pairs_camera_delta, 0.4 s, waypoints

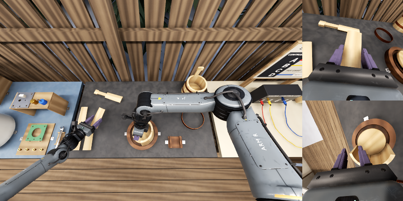R -81 197 681, -22 66 72, 12 -72 69, 36. L -379 129 828, 39 -55 74, 91 32 -25, 55. Base. Head 0 66. Camera 1705, 0 -41 -91

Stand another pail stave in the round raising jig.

R: position x=-37 y=-30 z=+1 rotation rx=-14.1 ry=+3.4 rz=+26.0 grip=-1 | L: position x=+52 y=+17 z=-44 rotation rx=+8.9 ry=+15.2 rz=+17.3 grip=-10 | base forward=+0 left=+0 turn_left=+0.0
